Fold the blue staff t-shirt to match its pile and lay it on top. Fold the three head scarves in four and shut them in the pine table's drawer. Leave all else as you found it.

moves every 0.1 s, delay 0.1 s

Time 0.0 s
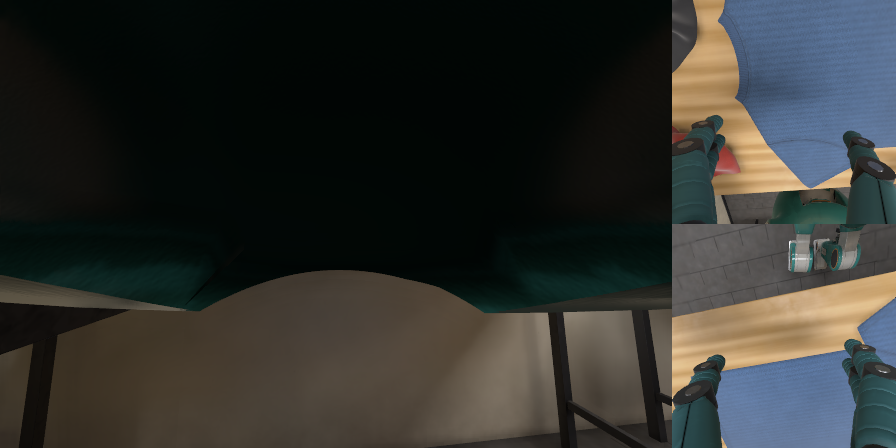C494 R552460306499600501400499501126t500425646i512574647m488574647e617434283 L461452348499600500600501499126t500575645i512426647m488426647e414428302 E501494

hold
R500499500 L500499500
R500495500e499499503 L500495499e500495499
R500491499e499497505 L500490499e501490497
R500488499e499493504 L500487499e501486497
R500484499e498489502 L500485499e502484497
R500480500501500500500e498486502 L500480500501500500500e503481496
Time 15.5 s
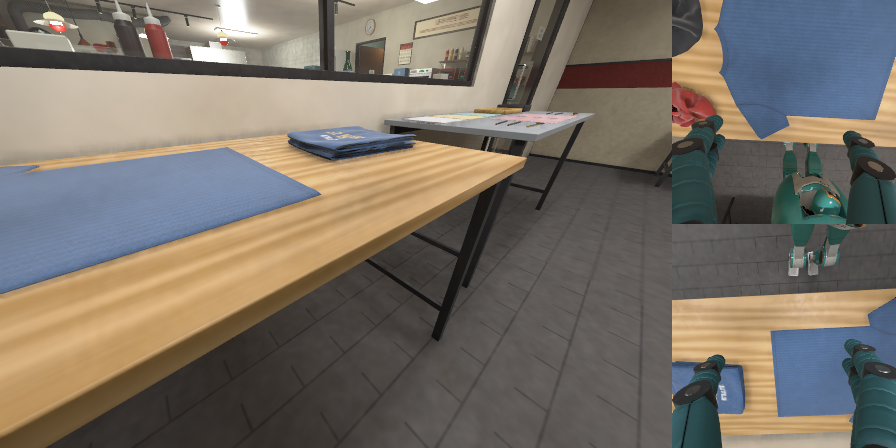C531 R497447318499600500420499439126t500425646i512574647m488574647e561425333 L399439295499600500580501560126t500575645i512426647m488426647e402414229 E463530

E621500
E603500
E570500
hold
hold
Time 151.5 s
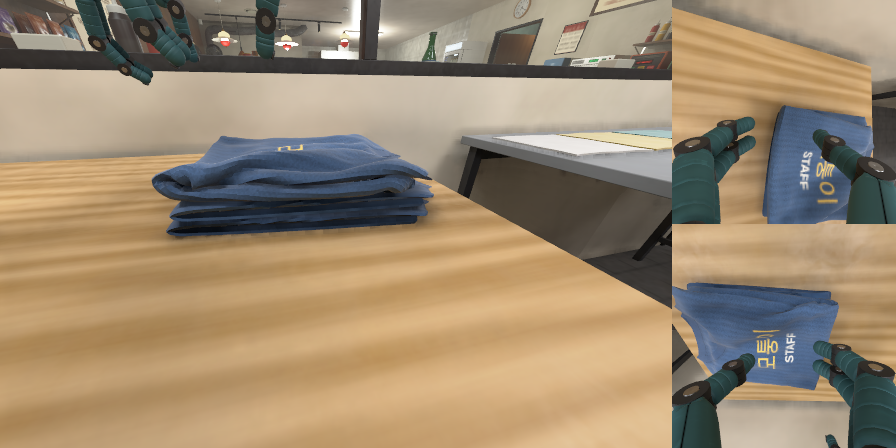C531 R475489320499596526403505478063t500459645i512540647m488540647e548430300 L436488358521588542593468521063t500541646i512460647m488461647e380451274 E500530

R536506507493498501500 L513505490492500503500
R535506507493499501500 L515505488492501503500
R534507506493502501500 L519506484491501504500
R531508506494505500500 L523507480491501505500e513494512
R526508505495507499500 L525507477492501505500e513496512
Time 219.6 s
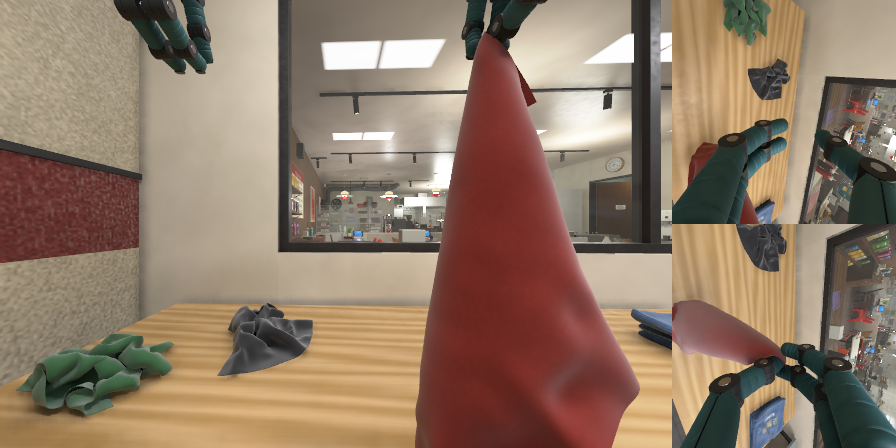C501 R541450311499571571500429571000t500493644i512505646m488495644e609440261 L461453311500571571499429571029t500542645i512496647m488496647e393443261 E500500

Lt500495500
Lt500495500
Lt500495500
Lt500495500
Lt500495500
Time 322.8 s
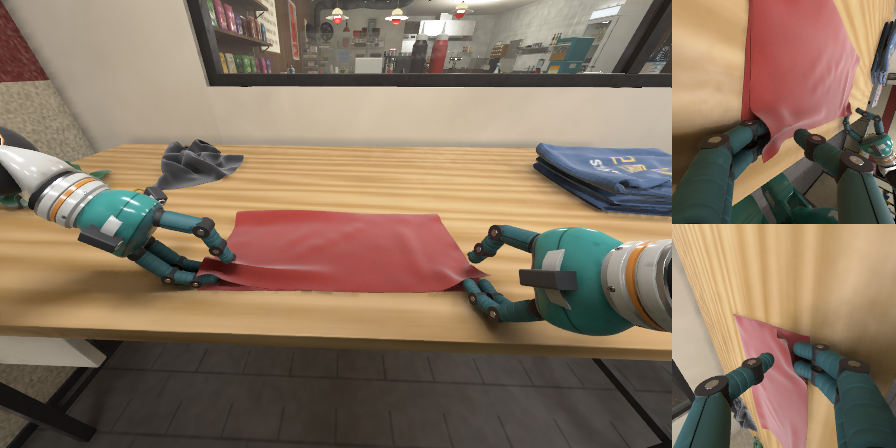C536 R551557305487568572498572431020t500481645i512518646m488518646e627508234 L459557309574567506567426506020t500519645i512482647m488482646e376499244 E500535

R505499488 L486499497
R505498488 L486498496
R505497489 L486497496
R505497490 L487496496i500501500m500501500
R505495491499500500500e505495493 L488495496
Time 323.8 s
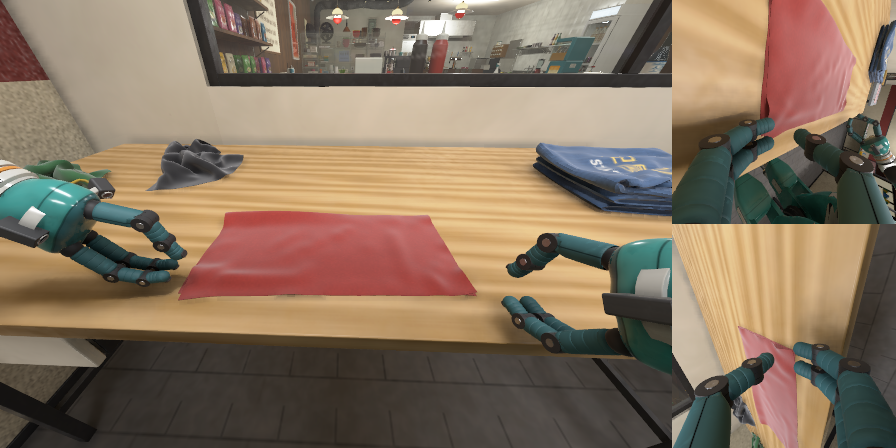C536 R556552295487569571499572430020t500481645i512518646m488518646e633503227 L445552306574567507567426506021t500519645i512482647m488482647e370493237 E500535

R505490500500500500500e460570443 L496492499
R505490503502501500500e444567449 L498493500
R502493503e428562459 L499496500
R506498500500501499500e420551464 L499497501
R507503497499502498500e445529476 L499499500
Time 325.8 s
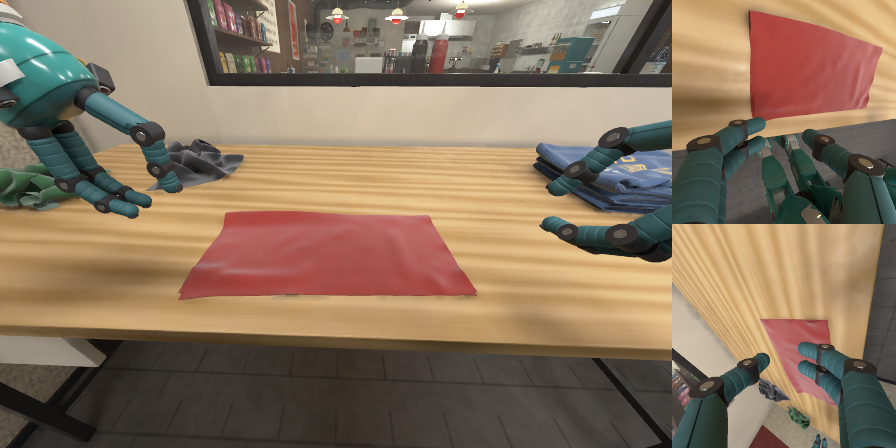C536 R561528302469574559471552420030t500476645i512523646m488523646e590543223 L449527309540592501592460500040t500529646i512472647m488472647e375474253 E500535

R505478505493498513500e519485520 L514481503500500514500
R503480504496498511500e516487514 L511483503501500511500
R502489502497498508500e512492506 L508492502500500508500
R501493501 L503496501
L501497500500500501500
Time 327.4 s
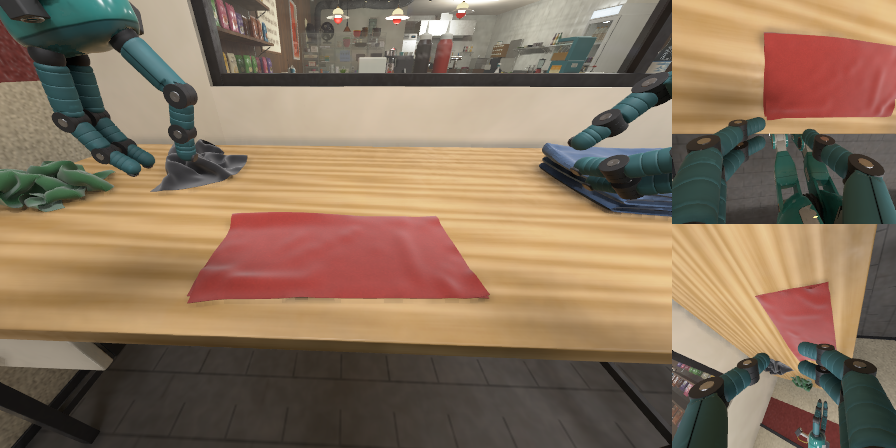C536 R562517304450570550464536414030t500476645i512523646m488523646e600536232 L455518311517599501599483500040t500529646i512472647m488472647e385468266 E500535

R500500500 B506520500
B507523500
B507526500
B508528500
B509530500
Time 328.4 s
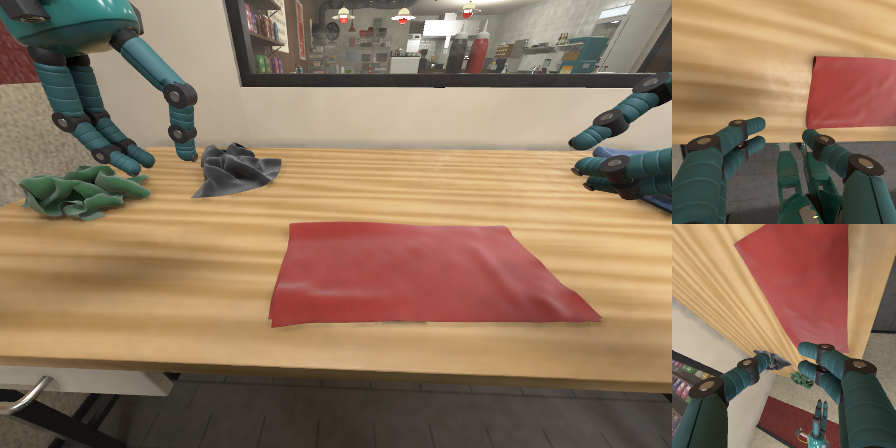C536 R562517304450570550464536414030t500476645i512523646m488523646e602536231 L455518311517599501599483500040t500529646i512472647m488472647e387468265 E500535

B511537500
B511538500
B511539500
L500500500 B511539500
B511538501
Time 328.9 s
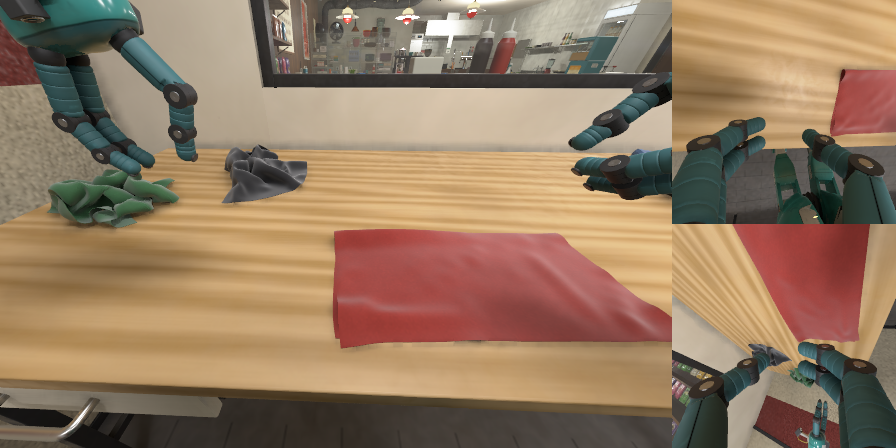C536 R562517304450570550464536414030t500476645i512523646m488523646e602536231 L455518311517599501599483500040t500529646i512472647m488472647e387468265 E500535

B511537501
B511537500
B510536499
B510535500
B509533500
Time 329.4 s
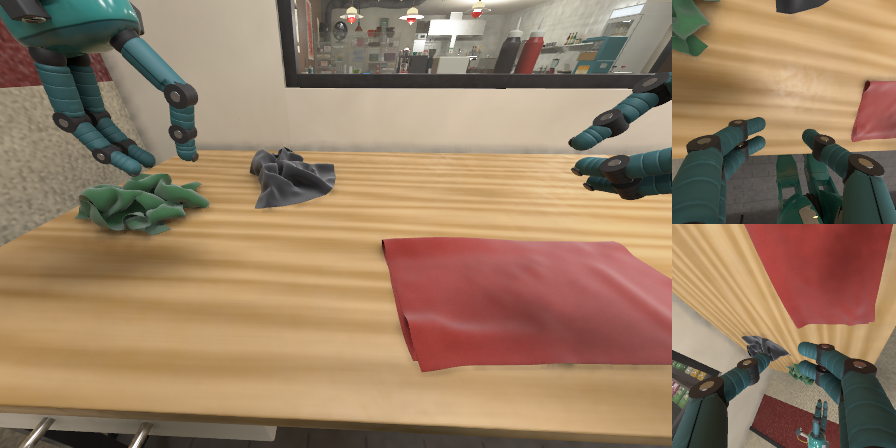C536 R562517304450571550464536414030t500476645i512523646m488523646e602536231 L455518311517598501598483500040t500529646i512472647m488472647e387468265 E500535

B509531500
B509528500
B508527500
B507524500
B506522500
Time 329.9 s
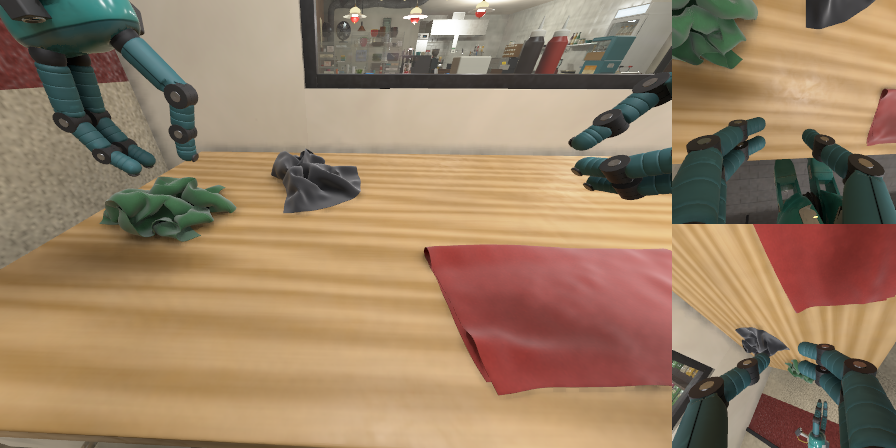C536 R562517304450571550464536414030t500476645i512523646m488523646e602536231 L455518311517598501598483500040t500529646i512472647m488472647e386468265 E500535

B505519500
B505517500
B504514500
B503511500
B502507500
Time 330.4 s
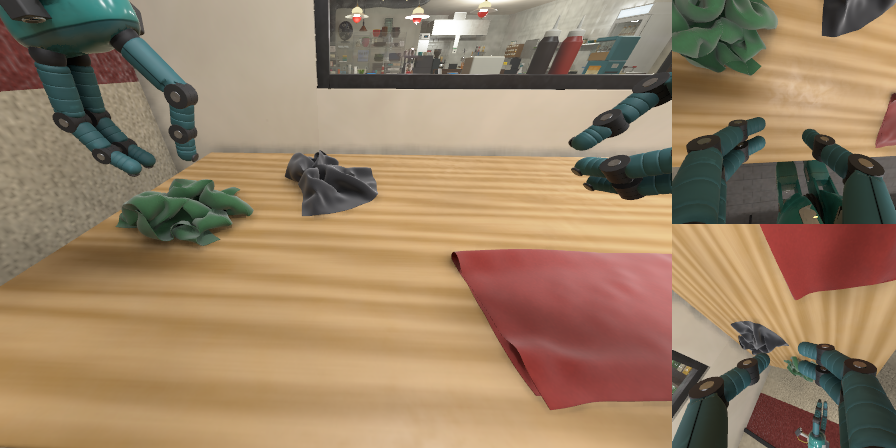C536 R562517304450571550464536414030t500476645i512523646m488523646e601536232 L455518311517598501598483500040t500529646i512472647m488472647e386468265 E500535

B501504500
hold
hold
hold
E512502
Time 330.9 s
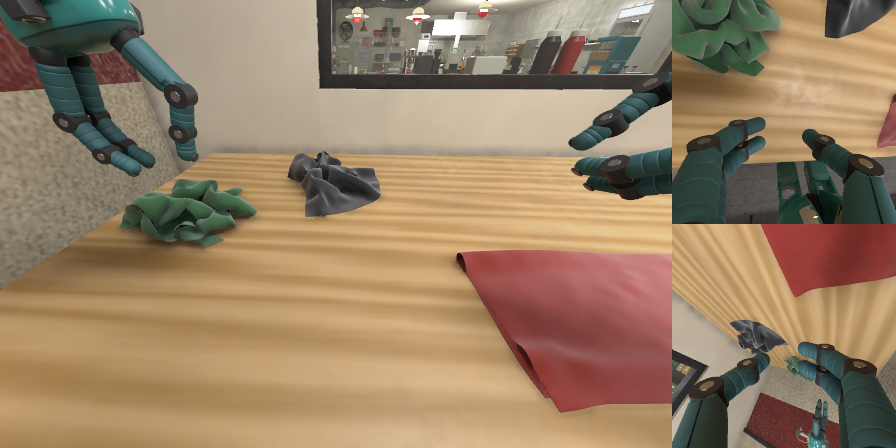C536 R562517304450570550464536414030t500476645i512523646m488523646e600536232 L455518311517599501599483500040t500529646i512472647m488472647e385468266 E500535

E538507
E569513
E590516
E592516
E572513
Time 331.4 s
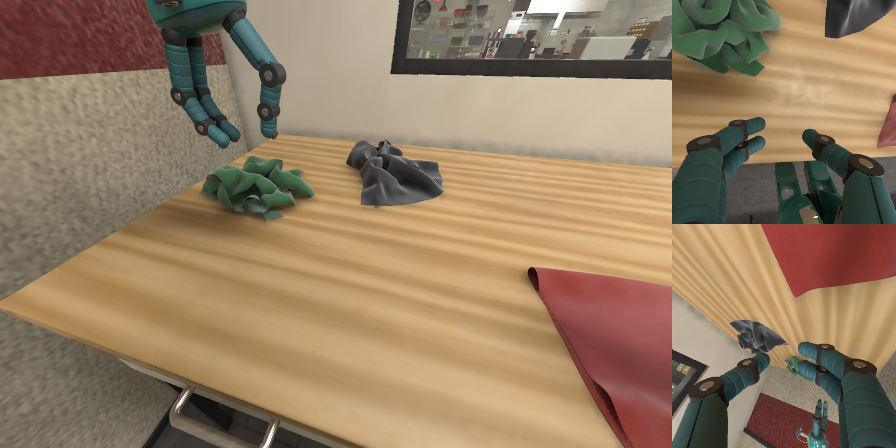C539 R581516284467570563441536428030t500476645i512523646m488523646e597535204 L480517321517599496594483472040t500529646i512472647m488472647e400467298 E517538

hold
hold
hold
hold
hold
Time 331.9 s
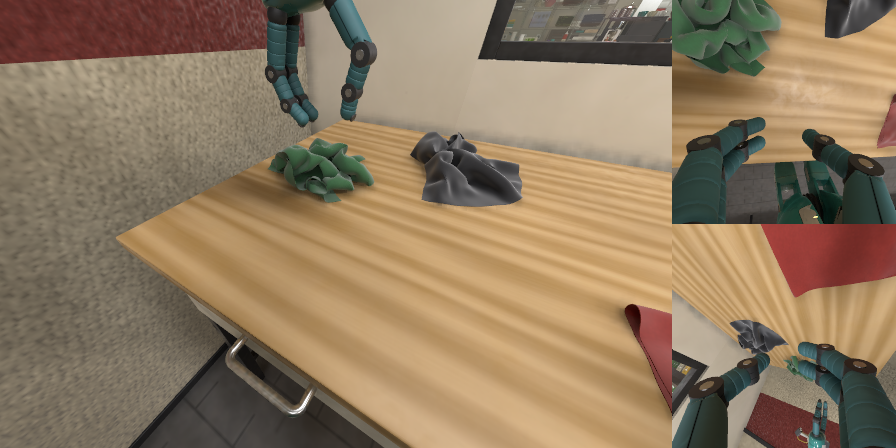C541 R590515268479570568428536441030t500476645i512523646m488523646e590534186 L498516324516599492587483454040t500529646i512472647m488472647e416466317 E528540

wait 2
L500500500502498500500t500499500i500502500m500502500
L500500501504496501500t500495499i500504499m500504499
L500502502507493502500t500497500i500504500m500504500
L500504502509490503500i500503499m500503499
L500506502510488503500t500495499i500505499m500505499
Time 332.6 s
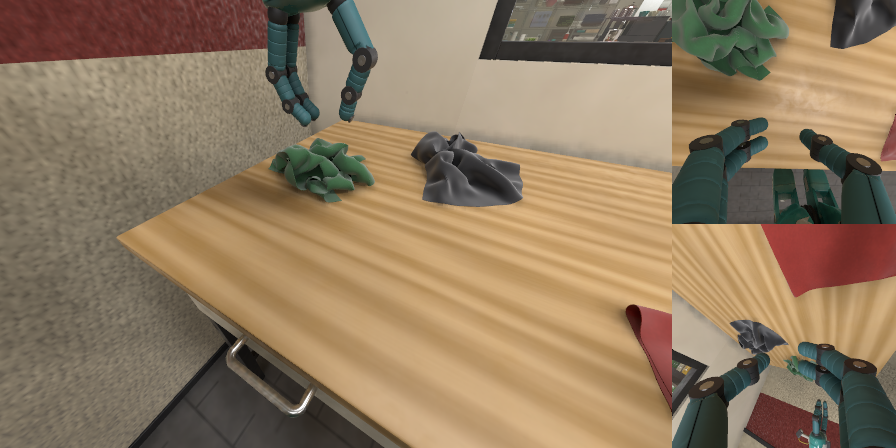C541 R590515268480570568428536441030t500476645i512523646m488523646e590534186 L498517325514599502591488460033t500526645i512475647m488475647e416465317 E528540

L500507503510489503500t500499500i500501500m500501500
L500509504510489503500
L500511504511489503500
L499513504511489503500
L499514505510489503500i500499500m500499500
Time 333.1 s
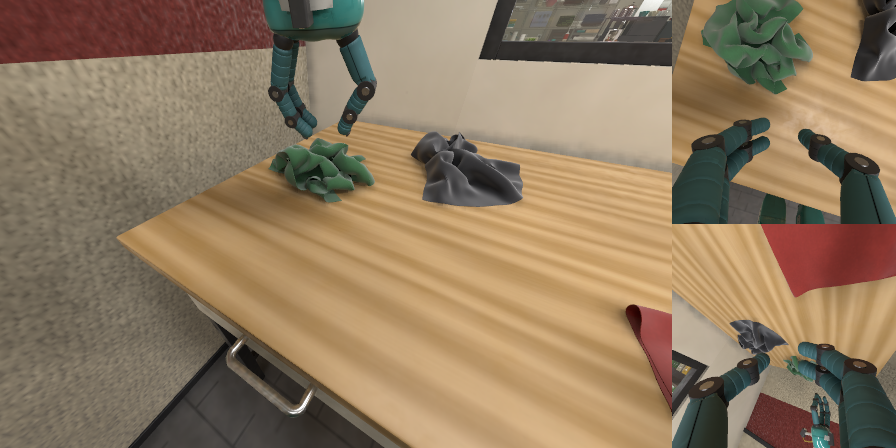C541 R590515268480571568428536441030t500476645i512523646m488523646e590534186 L498522328504597526598500482030t500524645i512477646m488477646e420467318 E528540

L499515506510488503500
L500516506511489503500
L500517506511489503500
L500518506510489503500
L499519507510489503500
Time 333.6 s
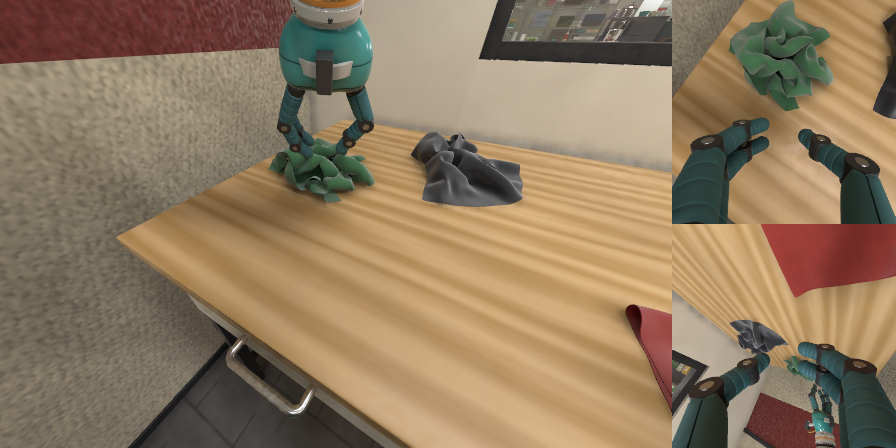C541 R590515268480571568428536441030t500476645i512523646m488523646e590534186 L497530331493590542600507502031t500524645i512476646m488476647e427471319 E528540

L499520507511490504500
L499523507512495506500
L500526507512501508500e521508500
L500529508512503508500e523501500
L499529509511503507500e525499499
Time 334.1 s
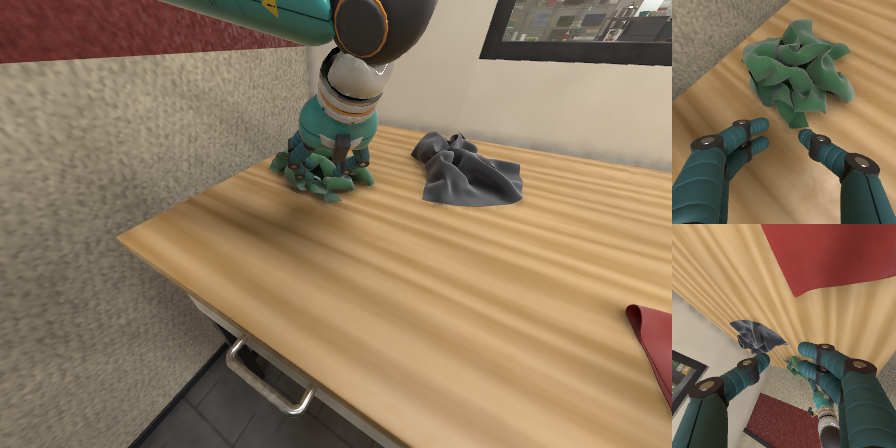C541 R590515268480571568428536441030t500476645i512523646m488523646e590534186 L497543336479578560598515514031t500524645i512476646m488476647e437478319 E528540

L499523507508503506500e520500499
L499516504506502504500e514502499
L499508502e507501499
hold
hold
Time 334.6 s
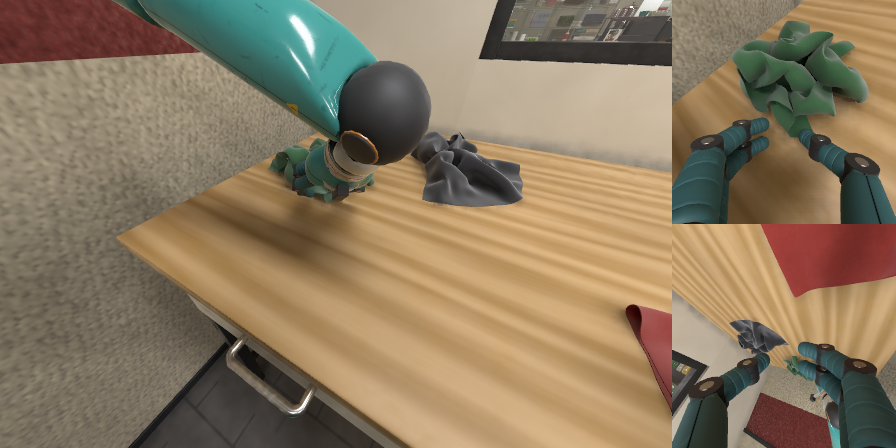C541 R590515268480570568428536441030t500476645i512523646m488523646e590534186 L496552339476568569597521513031t500524645i512476646m488476647e447478319 E528540

hold
L500502501
L499503502
L498505504
L498506506
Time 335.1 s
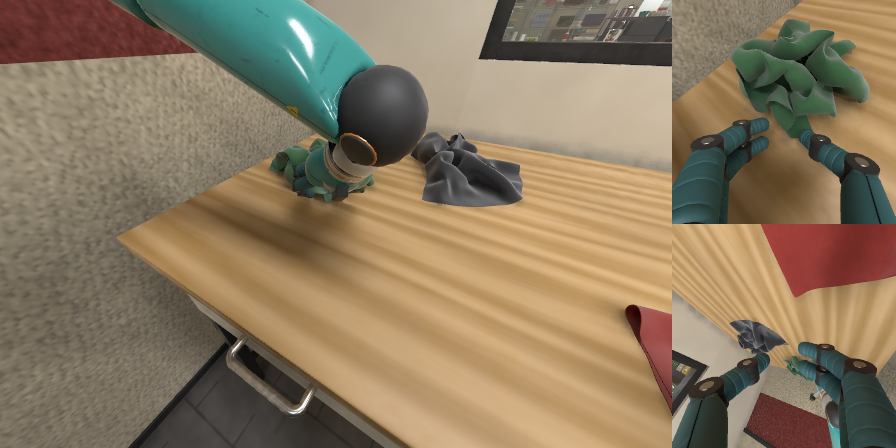C541 R590515268479570568428536441030t500476645i512523646m488523646e590534186 L496553340476568569597521513031t500524645i512476646m488476647e447479319 E528540

L498507506
L498507505500500501500
L498505504
L499503503
hold
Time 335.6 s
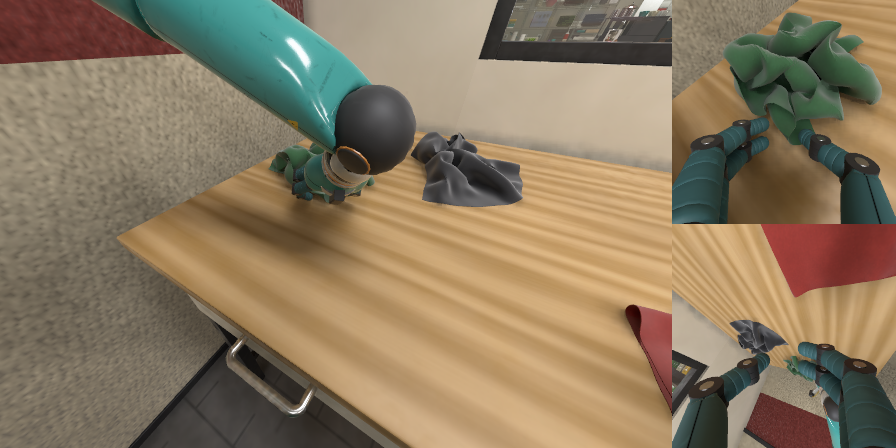C541 R590515268479570568428536441030t500476645i512523646m488523646e590534186 L495556343475568569597522513031t500524645i512476646m488476647e446480319 E528540

L500501500
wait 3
L500501500
L500502501
L500503501
L500503500
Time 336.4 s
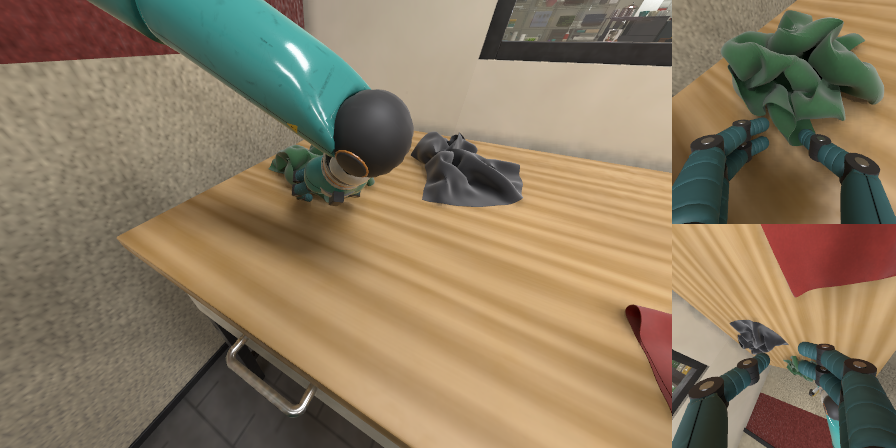C541 R590515268480570568428536441030t500476645i512523646m488523646e590534186 L495557343475568569597522513031t500524645i512476646m488476647e446481319 E528540

L500503500
L500503500
L500500500
Lt500502501
hold
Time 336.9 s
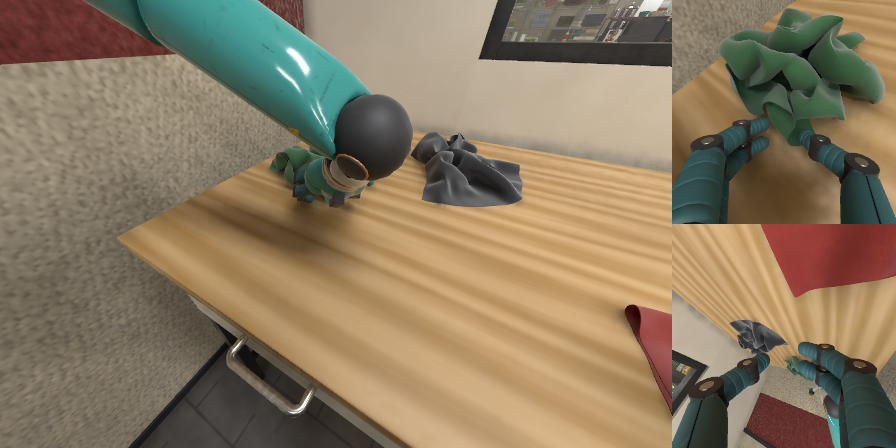C541 R590515268479571568428536441030t500476645i512523646m488523646e590534186 L495558343476568569597522513031t500524645i512476646m488476647e446481318 E528540

Lt500502501
hold
Lt500502501
hold
L499499500500500499500t500503500
L499498500
L500497502t500501500
L500497504t500499500
L499498505
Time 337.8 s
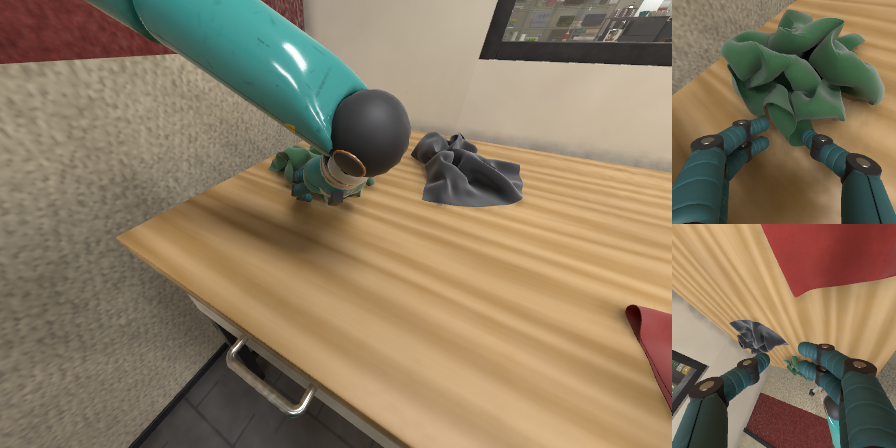C541 R590515268479570568428536441030t500476645i512523646m488523646e590534186 L495556343476568569597521513033t500527646i512476646m488476647e445480319 E528540

L498500506
L499501505
L499503504
L499503502
L500503500
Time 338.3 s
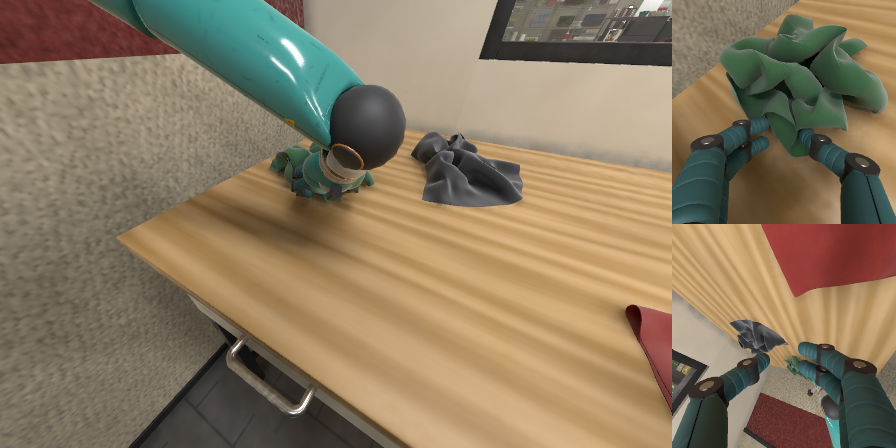C541 R590515268480570568428536441030t500476645i512523646m488523646e590534186 L494557346476568569597521513032t500526646i512476646m488476647e444480319 E528540

L500502500
hold
L500501500
hold
Lt500497500i500502500m500502500
L501501500499502502500t500495500i500505500m500505500
L502502501499503504500t500495500
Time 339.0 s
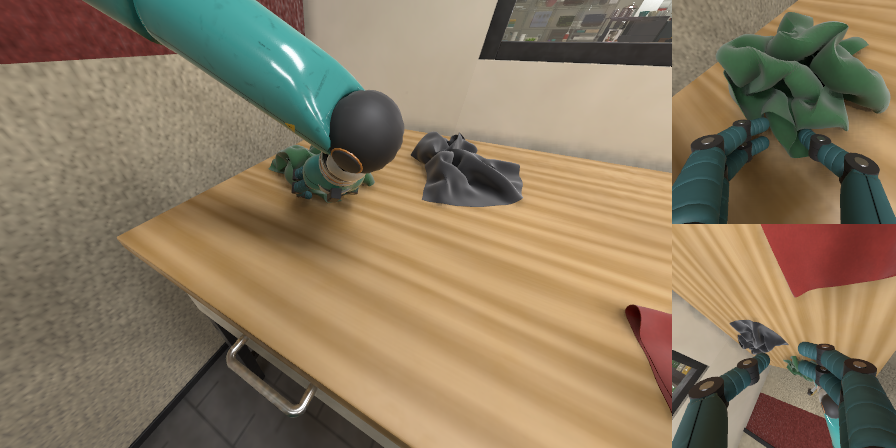C541 R590515268479571568428536441030t500476645i512523646m488523646e590534186 L494558346476568569597521512030t500524646i512477646m488477646e445480319 E528540

L503502501499503504500t500495500i500505500m500505500
L503501501498504504500t500495500i500505500m500505500
L502501501498504505500t500496500i500505500m500505500
L502501501499504505500t500496500i500505500m500505500
L502501501499504504500t500496500i500505500m500505500
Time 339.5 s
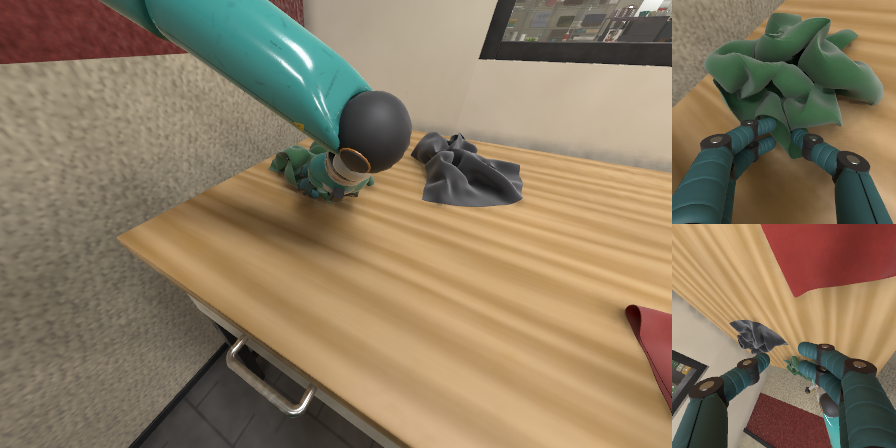C541 R590515268479571568428536441030t500476645i512523646m488523646e590534186 L496558347476568569596529505015t500516645i512484647m488484647e447480319 E528540

L503502501498504504500t500496500i500505500m500505500
L503502501498504504500t500496500i500505500m500505500
L503501500499504504500t500497501i500505500m500505500
L503501500499504504500t500497501i500505500m500506500
L503502501498504504500t500496501i500505500
